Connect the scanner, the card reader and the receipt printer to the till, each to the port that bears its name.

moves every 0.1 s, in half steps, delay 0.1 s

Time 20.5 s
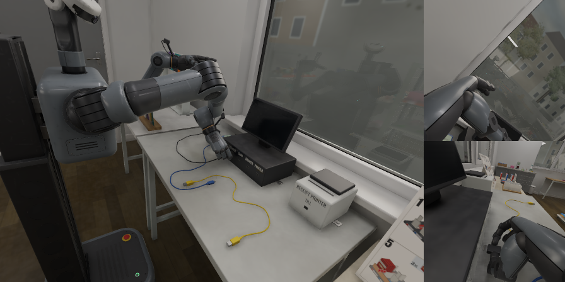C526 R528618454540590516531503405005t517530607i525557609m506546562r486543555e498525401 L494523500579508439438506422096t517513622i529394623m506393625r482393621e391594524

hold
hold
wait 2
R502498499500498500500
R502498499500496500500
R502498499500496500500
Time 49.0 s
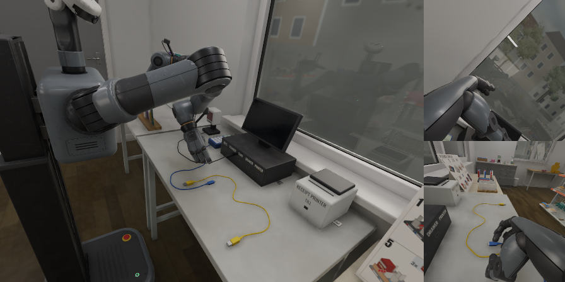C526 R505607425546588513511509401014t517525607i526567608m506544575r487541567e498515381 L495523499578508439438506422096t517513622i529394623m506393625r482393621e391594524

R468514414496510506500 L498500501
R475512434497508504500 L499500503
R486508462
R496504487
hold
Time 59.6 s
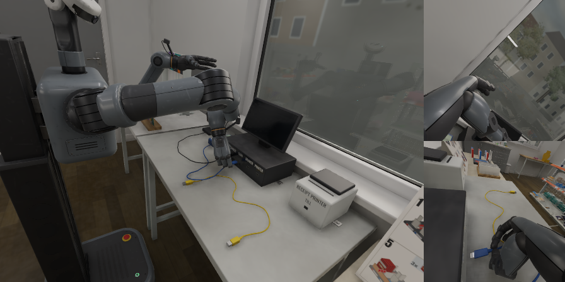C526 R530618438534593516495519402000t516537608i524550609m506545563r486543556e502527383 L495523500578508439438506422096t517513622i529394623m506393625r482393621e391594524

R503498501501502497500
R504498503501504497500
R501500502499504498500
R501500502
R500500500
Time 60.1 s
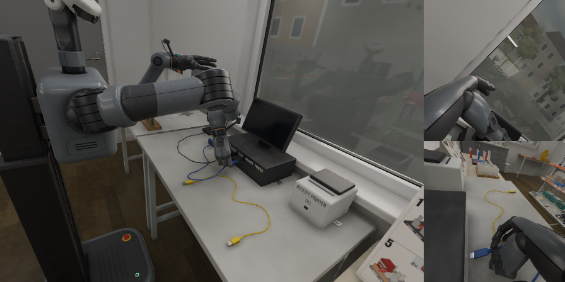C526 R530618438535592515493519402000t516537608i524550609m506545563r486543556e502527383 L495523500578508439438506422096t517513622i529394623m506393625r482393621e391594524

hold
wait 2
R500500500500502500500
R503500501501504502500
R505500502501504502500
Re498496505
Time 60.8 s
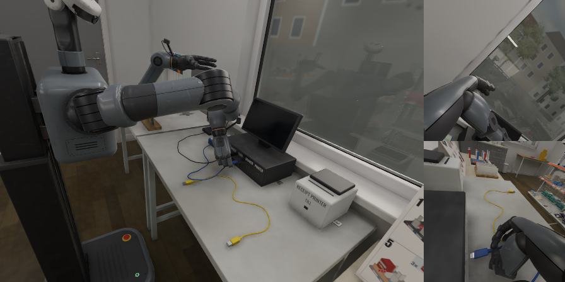C526 R531618438535592515492519402000t516537608i524550609m506545563r486543556e502527384 L494523500578508439438506422096t517513622i529394623m506393625r482393621e391594524

R504500503
R504498505
L500498500
R505500502
R506500504
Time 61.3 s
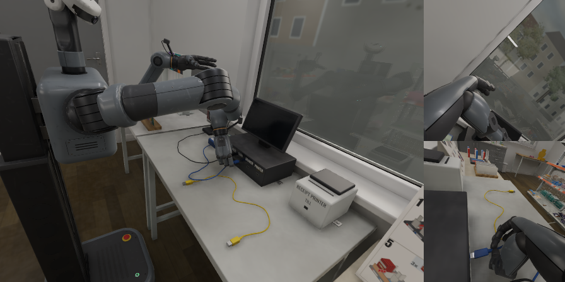C526 R532618439535593515491519402000t516537608i524550609m506545563r486543556e502527385 L494523500578508439438506422096t517513622i529394623m506393625r482393621e391594524

R507500506t503508496i500493495
R510500506t503509496i499491494
R512500507t503510495i499490493
R514500511t503511494i499489492
R517500512t504512494i499488491
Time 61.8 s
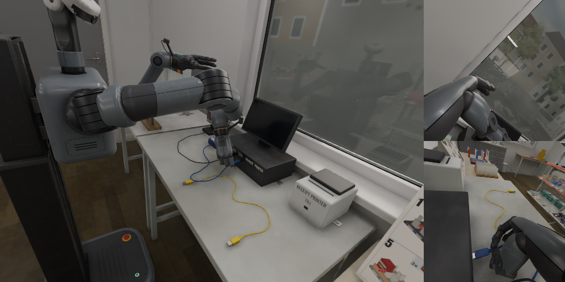C526 R532618439535593514491518402000t515538608i524550609m506545563r486543556e502528385 L494523499578508439438506422096t517513622i529394623m506393625r482393621e391594524

R518500514i499487491
R518500514
R518498516
R518498516
R521498517
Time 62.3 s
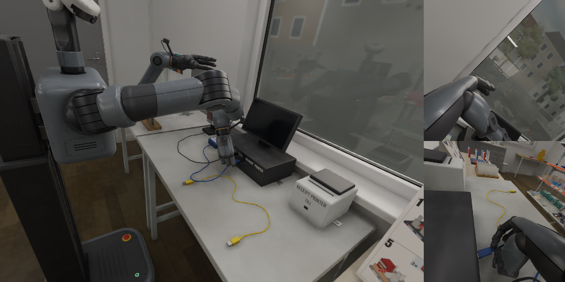C526 R534618440535593514490518402000t511542606i524551610m506545563r486543556e502528387 L494523499578508438438506422096t517513622i529394623m506393625r482393621e391594524

R521500517 L503504505
R524500517
R527500520
R506506504500500500500
R505504502
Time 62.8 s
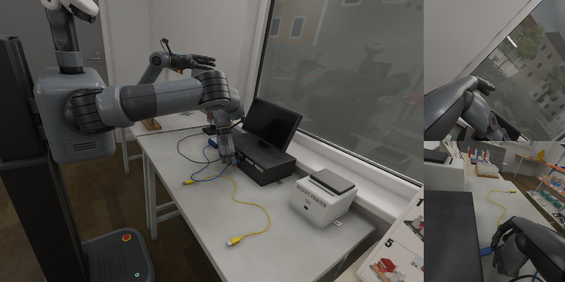C526 R534617441534593514490518402000t512543606i524552610m506545563r486543556e502529388 L493522499578508438438506422096t517513622i529394623m506393625r482393621e391594524

hold
hold
R508498503 L502500499
L504502500
hold
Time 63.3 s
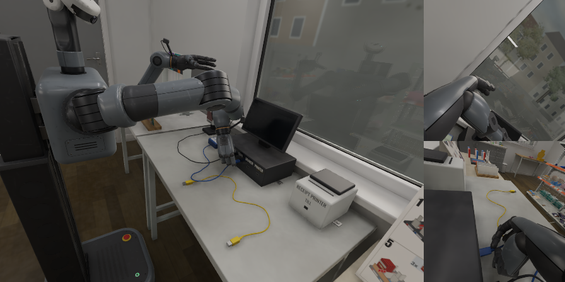C526 R534618441534593514490518402000t512542606i524551610m506545563r486543556e502529387 L494523500579508439438506422096t517513622i529394623m506393625r482393621e391594524

R504500500502498499500
R500500496
R497500495
R498500496500500500500
Rt506507497i499490493
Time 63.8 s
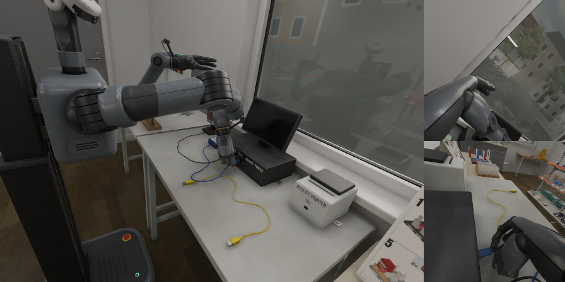C526 R534618440535593515491519402000t512541606i524550610m506545563r486543556e502528386 L495523500579508439438506422096t517513622i529394623m506393625r482393621e391594524

Rt506504499i499493495
hold
hold
R500500500t506502499i500495496m500500501r500500501
Rt505495501i501505498m500499505r500499505
Rt503488502i501515499m500499510r500498509
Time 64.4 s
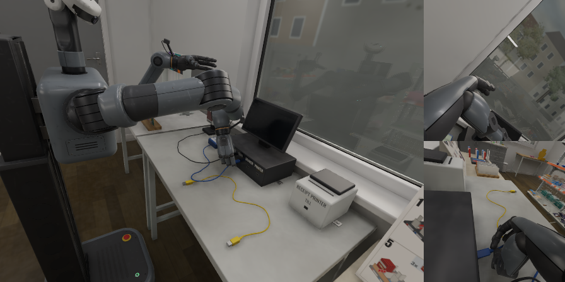C526 R534618440535593515491519402000t513539607i524550610m506545564r486543557e502528386 L495523500578508439438506422096t517513622i529394623m506393625r482393621e391594524

R501500502t503486501i502517500
Rt502487501m500500506r500499506
Rt502491500m500500503
Rt501498500 L498498501
Rt500501499
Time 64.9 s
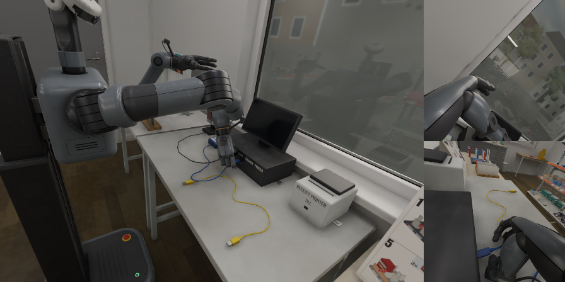C526 R534618440535593515491519402017t517523608i526567609m506544574r487540567e502528386 L495523500578508439438505422096t517513622i529394623m506393625r482393621e391594524

R491484500499500498500 L498500501
R479458499496500495500
R457440494496506491500
R432440488494518483500
R432458484493536486500
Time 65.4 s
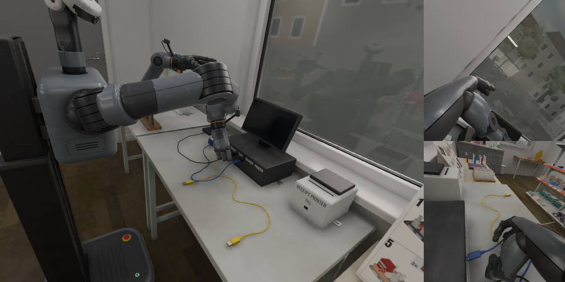C526 R527609439540591512488518402015t517525607i526568609m506544575r487540567e501523385 L494523500578508439438506422096t517513622i529394623m506393625r482393621e391594524

R448480483493554494500 L502500499
R464496484494568501500
R475502485495572503500
R478504486495570504500e505522506
R478504486496570506500
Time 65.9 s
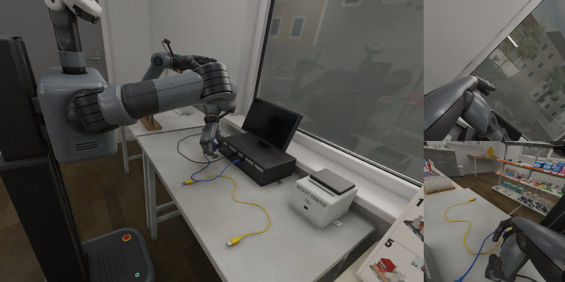C526 R516605434542589483440514421015t517525607i526568609m506544575r487540567e501524388 L495523500579508439438505422096t517513622i529394623m506393625r482393621e391594524

R480504485498570505500
R483506484498570505500
R486506485498570505500
R486506485500570504500
R486506485499568503500
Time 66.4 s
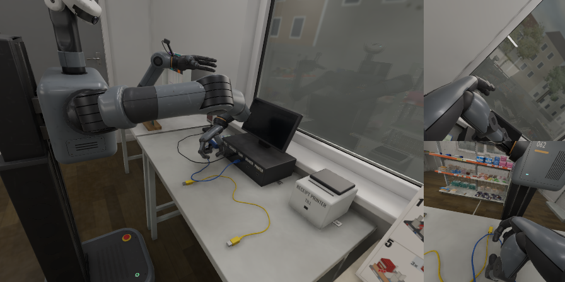C526 R510606430519590461404509474015t517525607i526568609m506544575r487540567e503530383 L495523500578508439438505422096t517513622i529394623m506393625r482393621e391594524

R486506485499568503500
R486506485499570503500
R485506483499570503500e495500434
R487506482501570502500e490496427
R487506482501570502500e485498423
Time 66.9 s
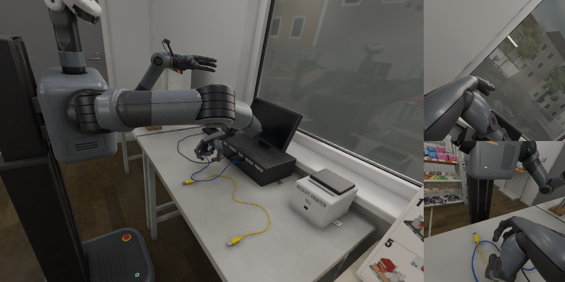C526 R505608425490590457408508537015t517525607i526568609m506544575r487540567e503533369 L495523500578508439438505422096t517513622i529394623m506393625r482393621e391594524

R486504480501570502500e478496417
R484504481500568500500
R484506481500568500500
R486506480500568500500
R488504484500558500500
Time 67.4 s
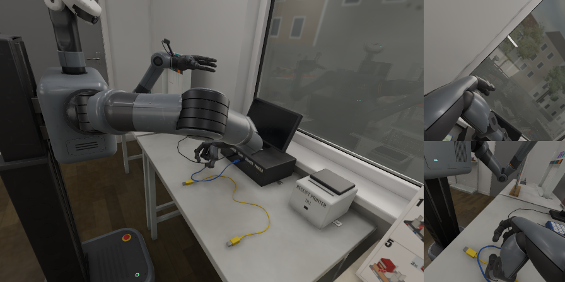C526 R500610421466590472449508586015t517525607i526568609m506544575r487541567e497531347 L495523500578508438438506422096t517513622i529394623m506393625r482393621e391594524

R490502487500546500500
R494502492500528500500
R496502497500512500500 L499500503
hold
hold
